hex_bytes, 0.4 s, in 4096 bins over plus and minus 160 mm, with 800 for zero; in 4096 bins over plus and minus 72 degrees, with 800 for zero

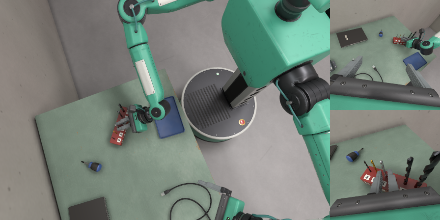R -188 912 168, -84 50 -22, -25 1 97, 14. L 95 657 -105, -72 64 28, 34 -2 94, 110. Camera 1820, 1 97 25, 100 -1 0

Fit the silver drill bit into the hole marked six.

7F08017B27FF7F77FFDF4800800800800800800000
